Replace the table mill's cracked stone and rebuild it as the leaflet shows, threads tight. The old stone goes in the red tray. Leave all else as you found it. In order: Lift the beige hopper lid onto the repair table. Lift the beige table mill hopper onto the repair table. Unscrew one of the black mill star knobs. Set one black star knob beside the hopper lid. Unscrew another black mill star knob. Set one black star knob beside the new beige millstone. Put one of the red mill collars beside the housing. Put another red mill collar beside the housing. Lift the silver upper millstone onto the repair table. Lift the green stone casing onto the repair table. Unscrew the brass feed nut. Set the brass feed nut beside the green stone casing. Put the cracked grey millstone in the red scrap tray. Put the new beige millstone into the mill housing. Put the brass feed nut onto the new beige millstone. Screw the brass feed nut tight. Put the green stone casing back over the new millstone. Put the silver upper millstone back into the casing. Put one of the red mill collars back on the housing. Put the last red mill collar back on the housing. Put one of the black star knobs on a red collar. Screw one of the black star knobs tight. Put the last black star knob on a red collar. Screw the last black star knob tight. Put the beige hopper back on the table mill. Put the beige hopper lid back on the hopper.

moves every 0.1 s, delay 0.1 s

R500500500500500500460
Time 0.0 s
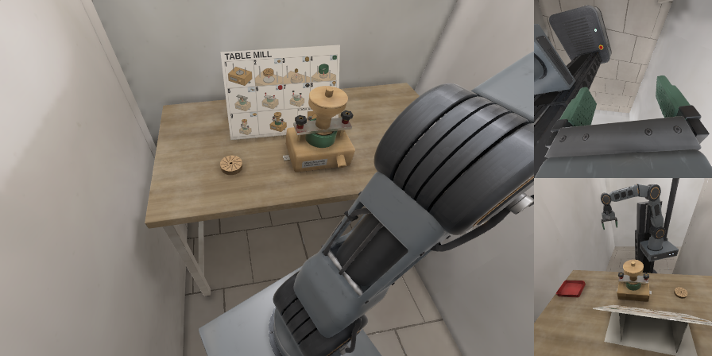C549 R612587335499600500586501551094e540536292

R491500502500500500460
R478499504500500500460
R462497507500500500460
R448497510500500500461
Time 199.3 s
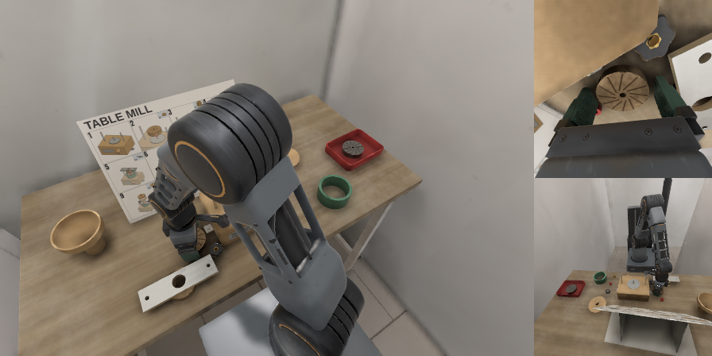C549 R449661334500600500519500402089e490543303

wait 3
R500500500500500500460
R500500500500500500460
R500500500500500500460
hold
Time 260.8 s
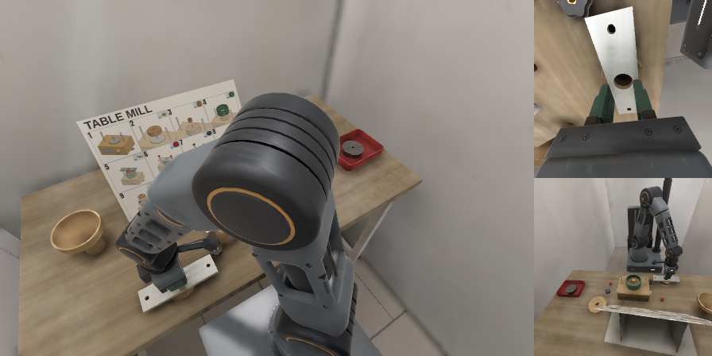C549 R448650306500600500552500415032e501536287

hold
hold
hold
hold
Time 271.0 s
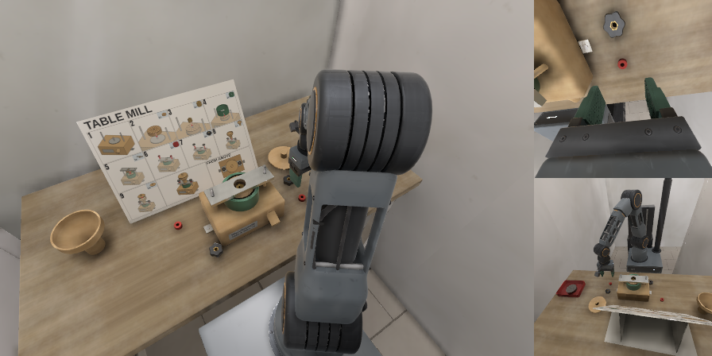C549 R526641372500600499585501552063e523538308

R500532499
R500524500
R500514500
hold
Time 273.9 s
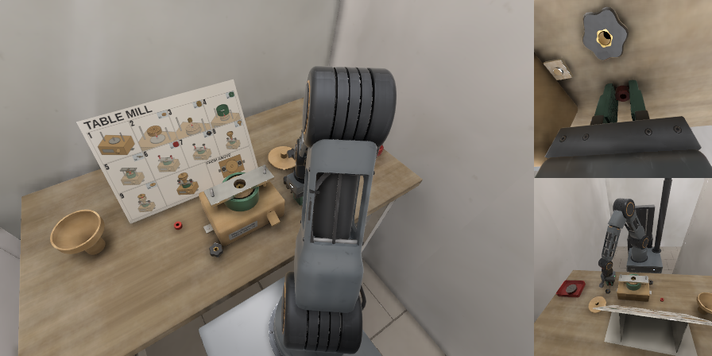C549 R526662372500600500586500552021e523544320

R500474500
R500462500
R500454500
R500451500
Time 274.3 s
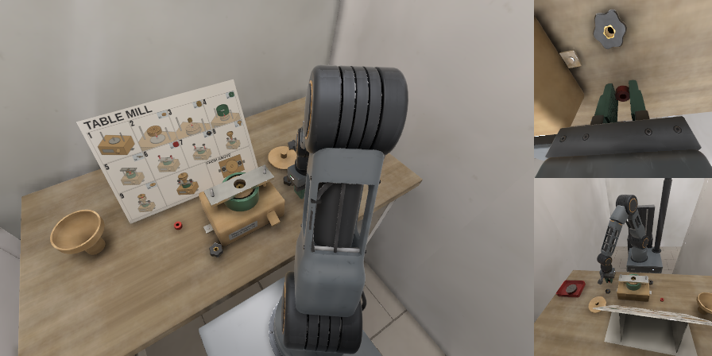C549 R526646372500600501586500552021e523539309

R497451500
R491452499
R477457498
R459467497
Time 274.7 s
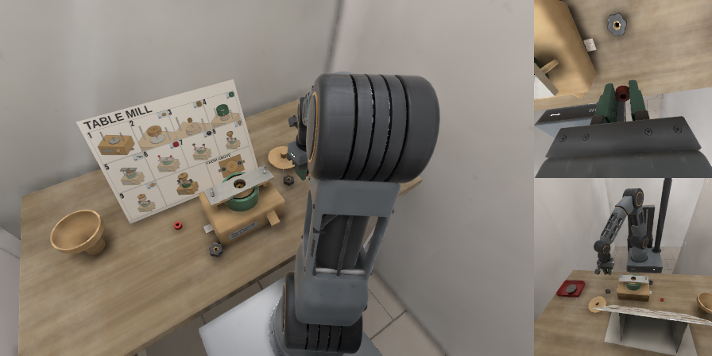C549 R523628371500600501586500552021e521535296

R449477497
R450485496
R460493497
R473503498
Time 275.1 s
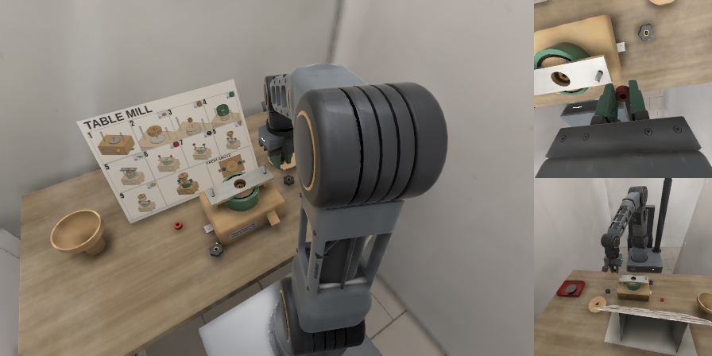C549 R503618369501600500586499552021e518534293

R485507500
hold
hold
R500500500
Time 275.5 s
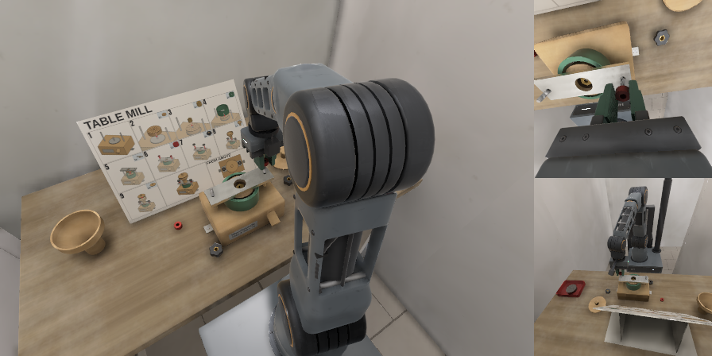C549 R498620369500600500586500552021e517535294

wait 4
R500501500
R500503500
R500505500
R500506500
R500506500
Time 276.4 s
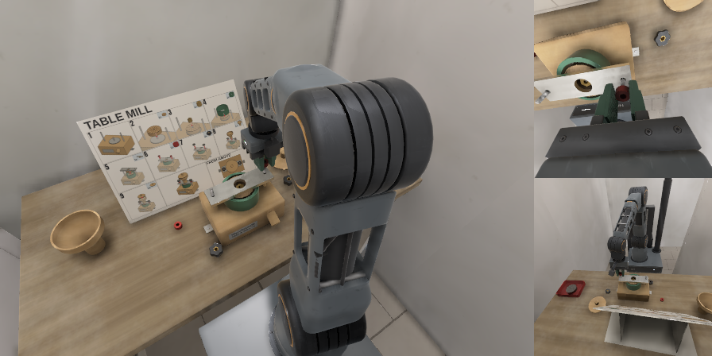C549 R498621369500600500586500552021e517535295

R500500500
hold
hold
hold
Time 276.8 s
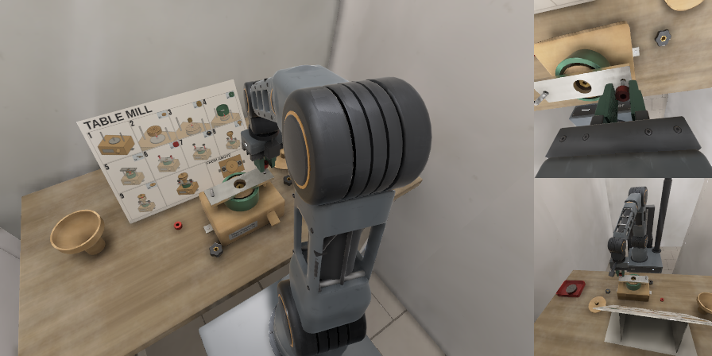C549 R498622369500600500586500552021e517535295

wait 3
R500501500
R500503500
R500504500
hold
hold
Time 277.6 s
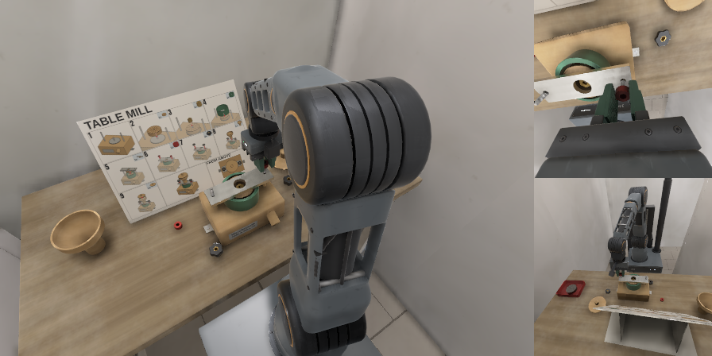C549 R498623369500600500586500552021e517535296

R500501500
R500502500
R500503500
R500503500
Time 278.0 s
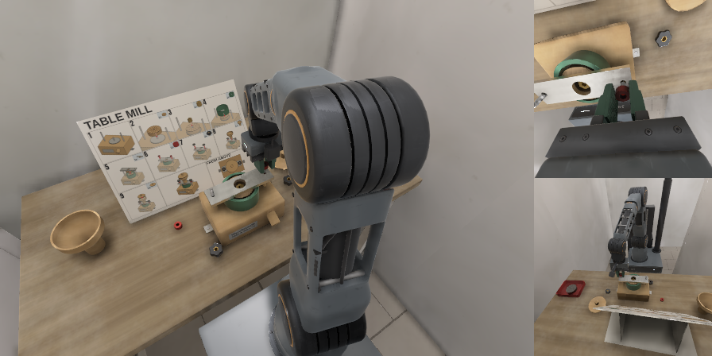C549 R498623369500600500586500552021e517535296

R500503500
R500503500
R500503500
R500503500
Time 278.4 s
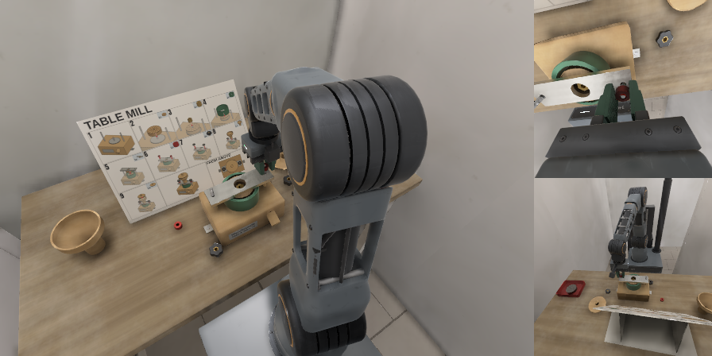C549 R498625369500600500586500552021e517535296

R500503500
R500503500
R500503500
R500503500
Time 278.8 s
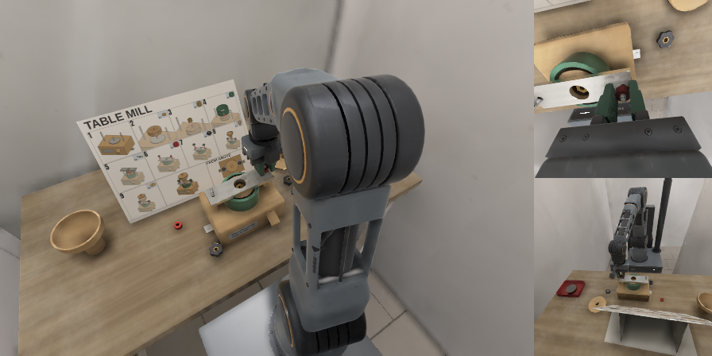C549 R498626369500600500586500552021e517535297

R500503500
R500503500
R500504500
R500504500
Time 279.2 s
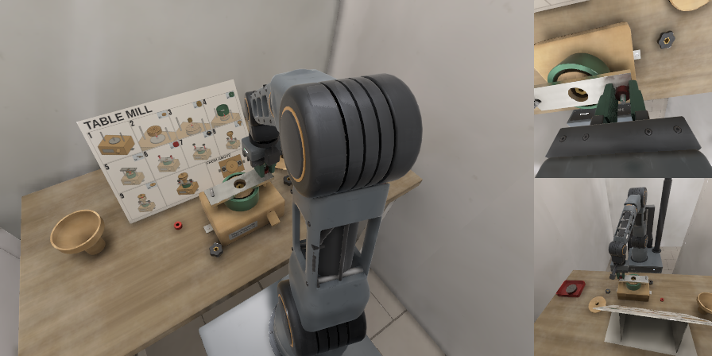C549 R498627369500600500586500552021e516535298

R500503500
R500502500
R500502500
R500503501
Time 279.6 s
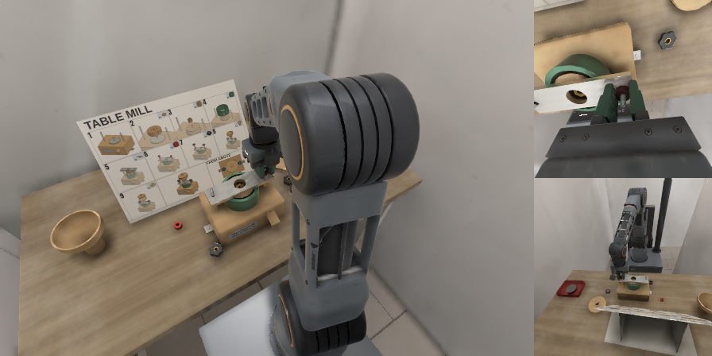C549 R498629369500600500586500552021e516536298

R500504501
hold
R499503500
R500503501
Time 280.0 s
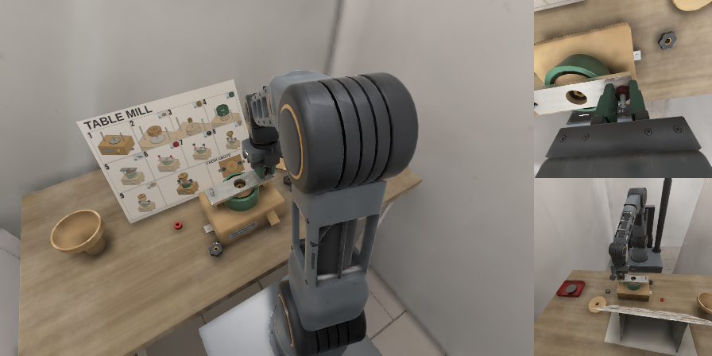C549 R498629369500600500585500552021e516536299

R500503501
hold
R501503501
R501502500
R500503499
hold
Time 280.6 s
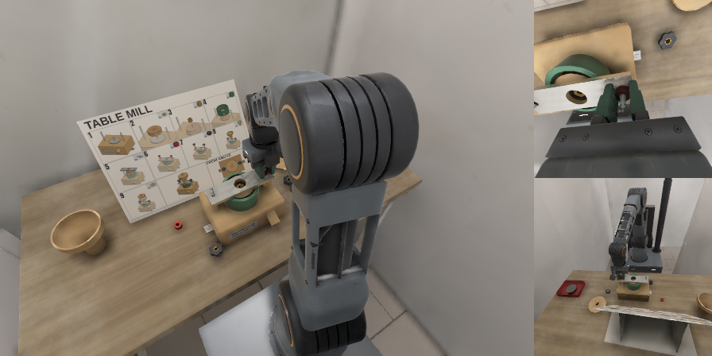C549 R498629369500600500586500552021e516535298

R499503500
hold
R498503500
hold
R499503502
hold
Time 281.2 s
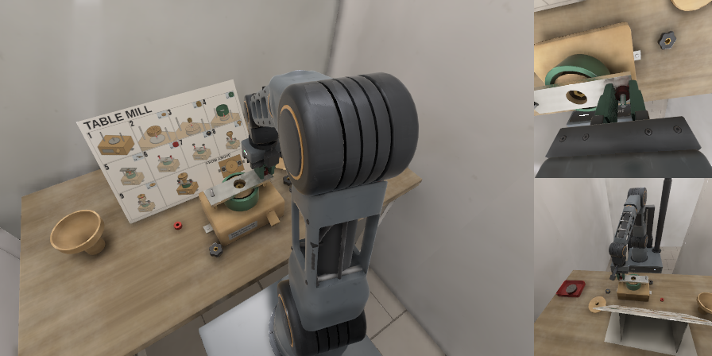C549 R497629369500600500586500552021e516536299

hold
R500503502
R501503503
hold
R501502502
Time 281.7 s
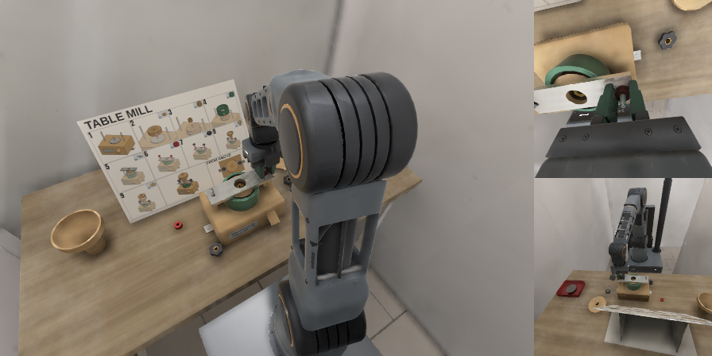C549 R498629369500600500586500552021e516536299

R502502502
R503503501
R502503501
R502503500
R502503499
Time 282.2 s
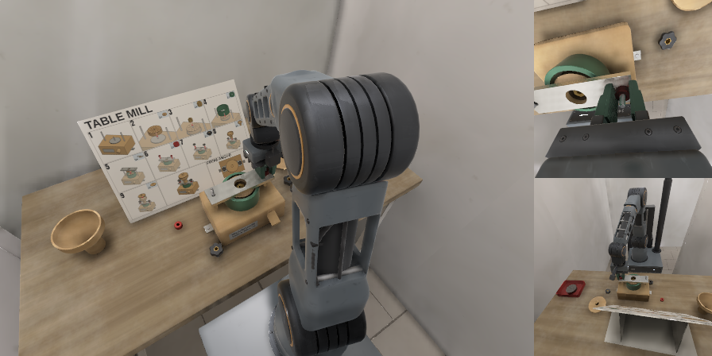C549 R498629369499600500586500552021e517536298

R501503498
hold
R500503498
R498503498
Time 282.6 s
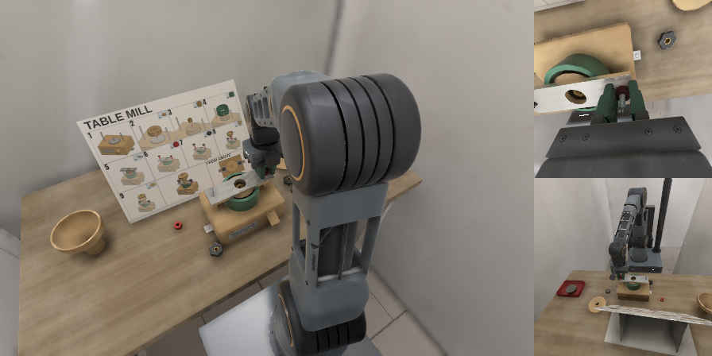C549 R498629369500600501586500552021e517535298

hold
R498503499
R497503499
R496503500
R496503501
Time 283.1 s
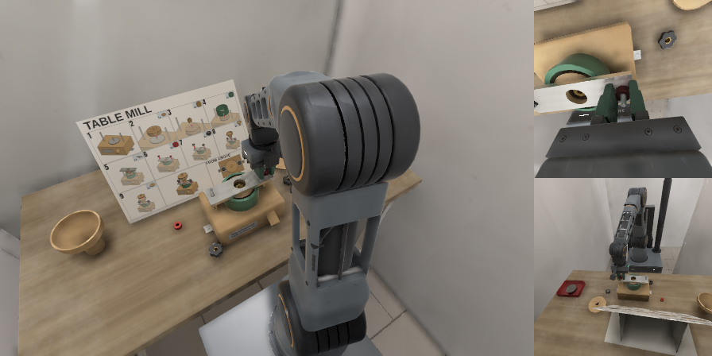C549 R497629368500600500586499552021e516536298

R496503501
R496503502
R497503502
R499503502
R500503501
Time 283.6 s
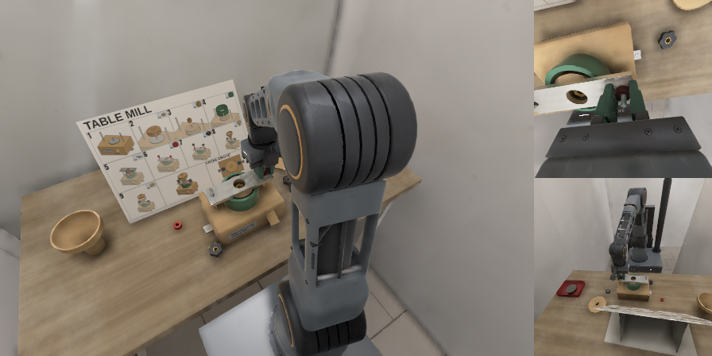C549 R497629369501600500586500552021e516536299

R502503500
R503503500
R503503499
hold
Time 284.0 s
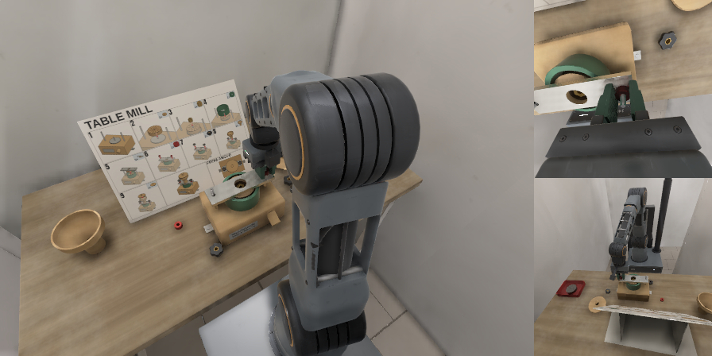C549 R498629369500600500586500552021e517535298

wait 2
R502503500
R502503501
R503503501
R504503502
R505503502
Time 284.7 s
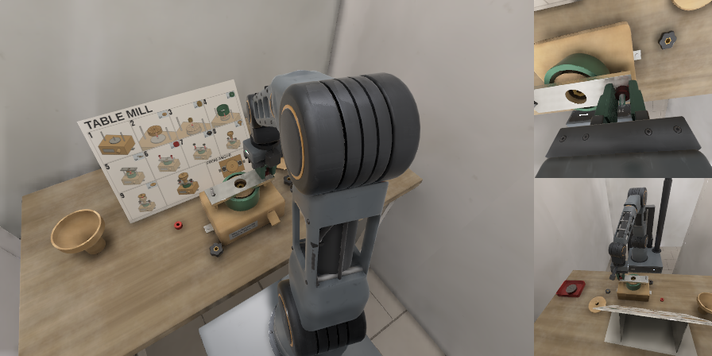C549 R498629369499600500586501552021e517535299

R501500501500500500500
hold
hold
hold
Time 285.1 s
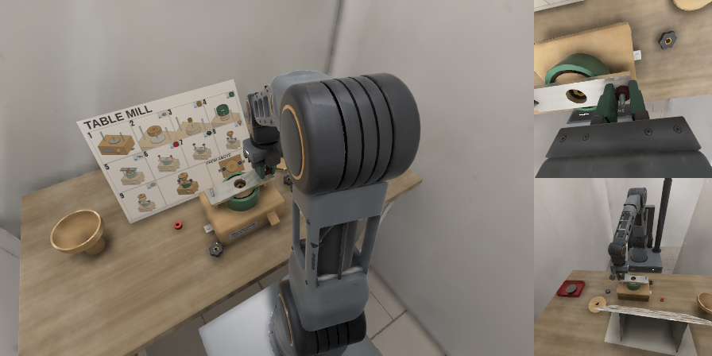C549 R498628369499600500586501552021e517535298

hold
R500500500500500500500
hold
hold
hold
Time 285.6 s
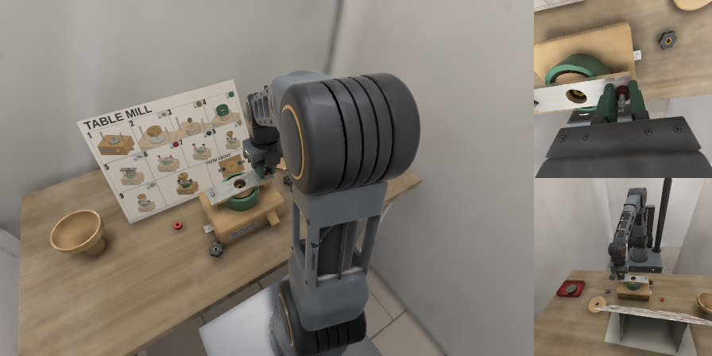C549 R498629369499600500586501552021e517535298

hold
R501500500500500500519
hold
hold
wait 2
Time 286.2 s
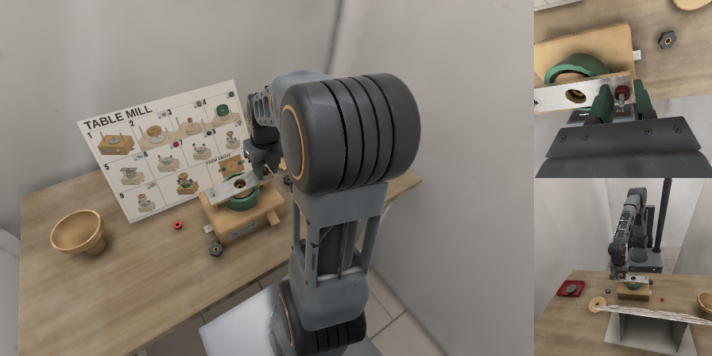C549 R498629369499600500586501552040e517535298

hold
R500495500
R500484500
R494474498
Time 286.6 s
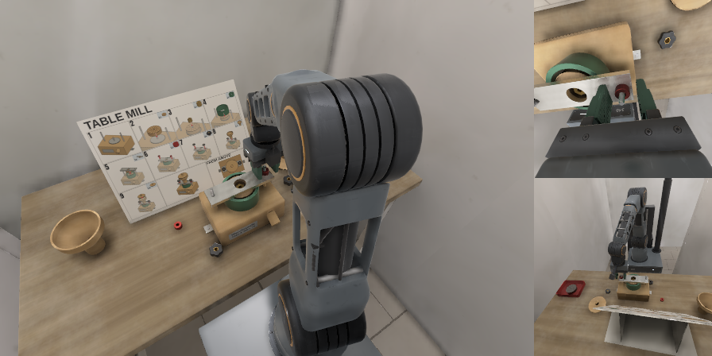C549 R498625369499600500586501552040e517535296

R481468494
R465474488
R451490483
R443504481
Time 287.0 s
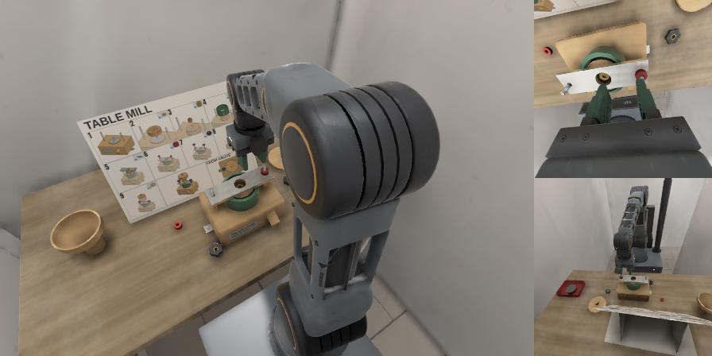C549 R484615364499600500586500552040e516534292

R441509480
R440509479500500500500
R440509479
R441511479
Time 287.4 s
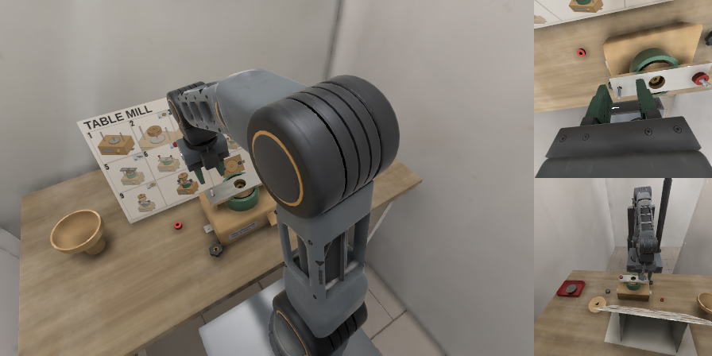C549 R458619355500600500586499552040e509536295

R443513480
R451520483
R467532489
R482540494
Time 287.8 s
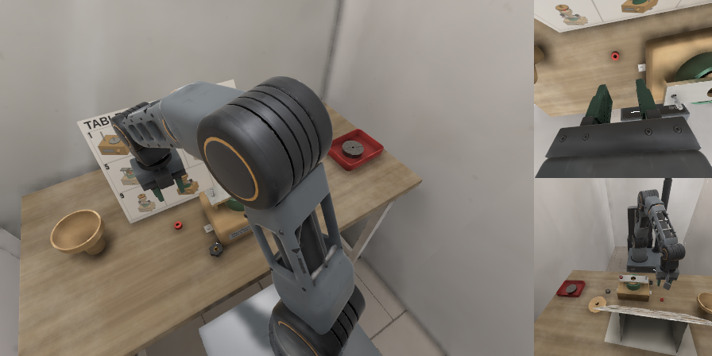C549 R437630347501600500586499552040e497540300

R493542498
R499542500
R501541500
R501537500
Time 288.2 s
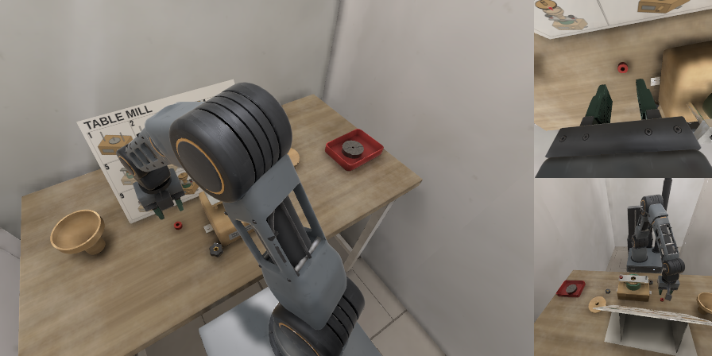C549 R436646347500600500586500552040e489544305

R500529500
R500518500
R500508500
hold
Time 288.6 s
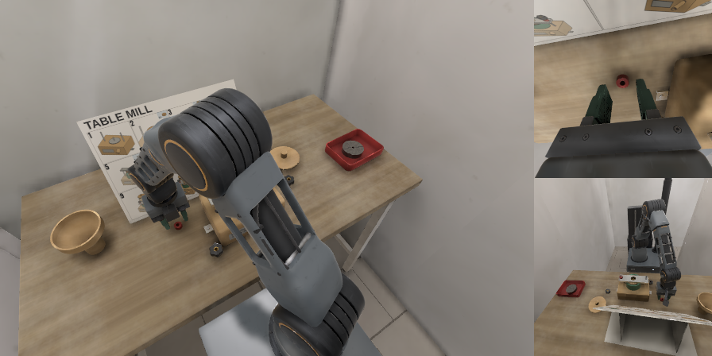C549 R436655347500600500586500552040e486547308

hold
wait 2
R500509500
R500517500
R500518500
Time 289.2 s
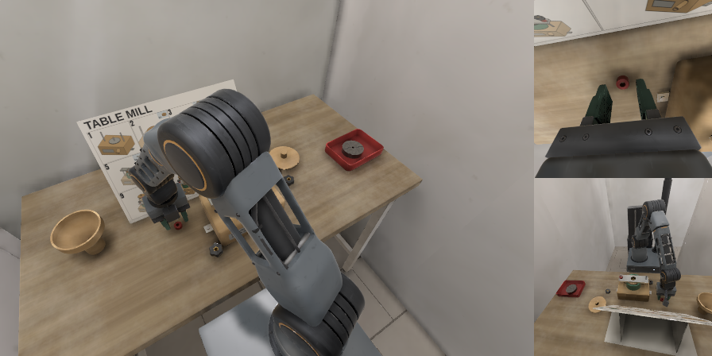C549 R436658347500600500586500552040e484549310

R500514499
R500507500500500500500
R500502500
hold
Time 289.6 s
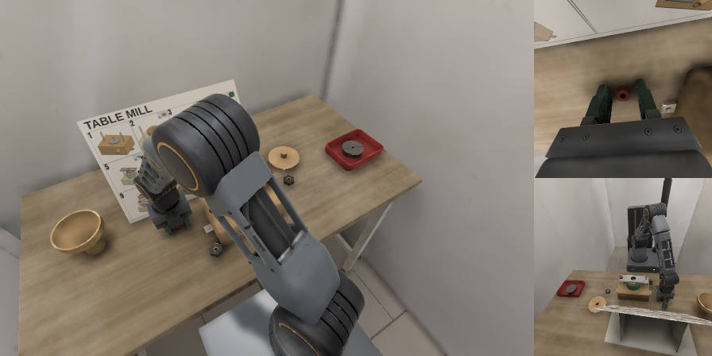C549 R436662347500600500586500552040e482551311

hold
R500500500500500500460
hold
hold
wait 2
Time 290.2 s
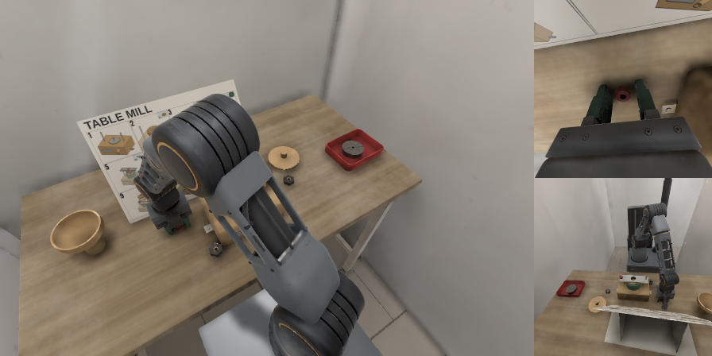C549 R436662346500600500586500552029e482551311

hold
hold
hold
R500495500
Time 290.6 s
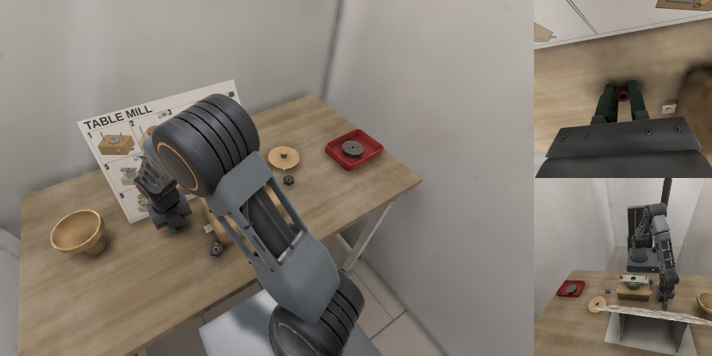C549 R436662346500600500586500552021e482551311

R500486500
R500473500
R500461500
R500454500
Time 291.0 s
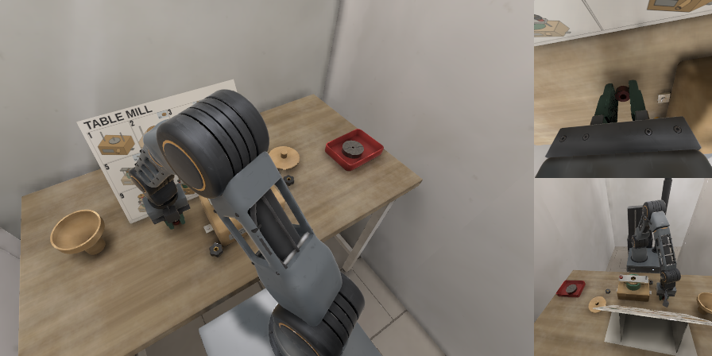C549 R436651346500600500586500552021e487546307

R500452500
R504451501
R510451501
R524457502
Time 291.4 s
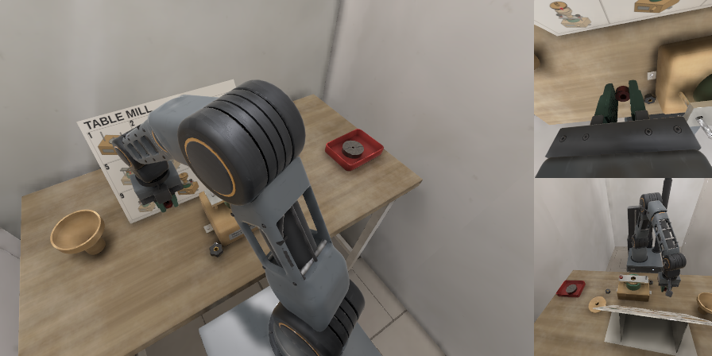C549 R439627347500600500585500552021e497540300

R542468504
R552478505
R551485505
R541493503
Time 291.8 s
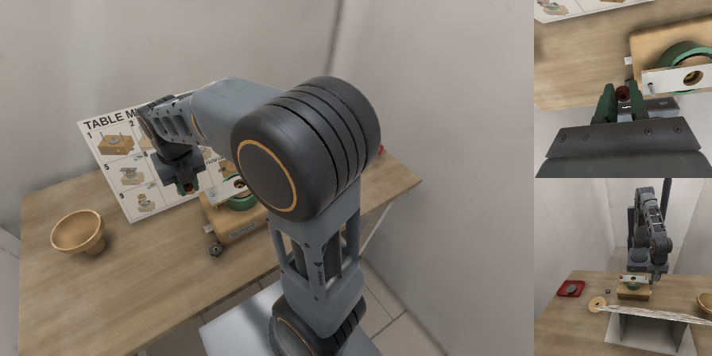C549 R458618349499600500586501552021e511535292

R527503502
R514507502
hold
R501501500
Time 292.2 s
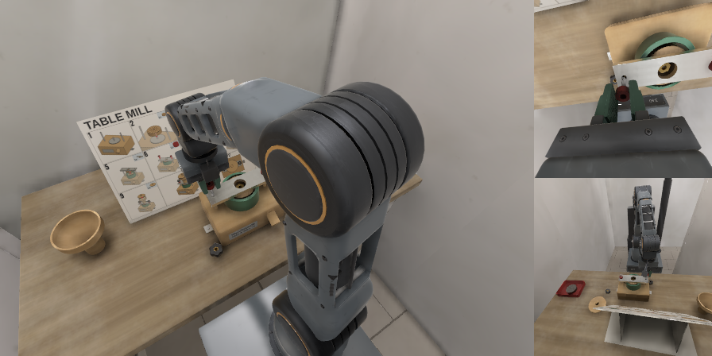C549 R466620349500600500586500552021e514534289

hold
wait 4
R500501500
R500504500
R500505500
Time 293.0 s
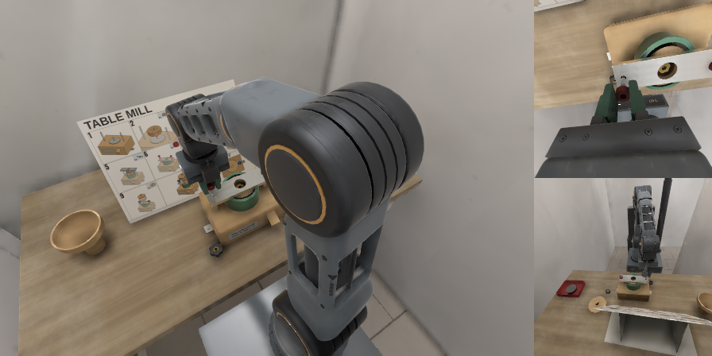C549 R466620349500600500586500552021e514534290

R500506501
R500506501
R500506500
R501505500
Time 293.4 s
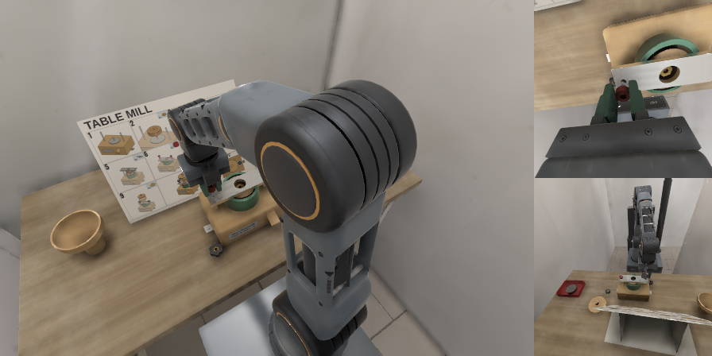C549 R466623349500600500586500552021e513534291

R500505500
R500505500
R500506500
R500506500
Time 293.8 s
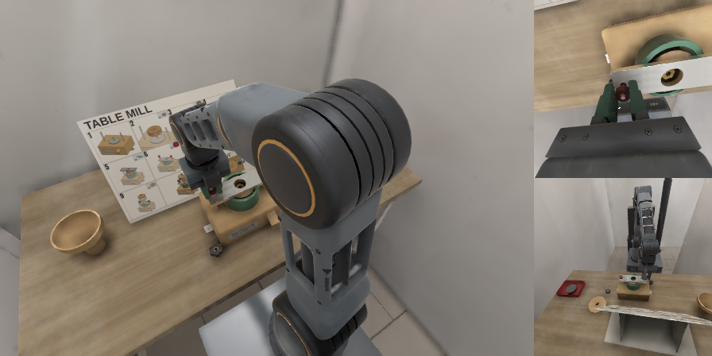C549 R466626350500600500586500552021e512535292

R500505500
R500505500
R500506500
R500505500
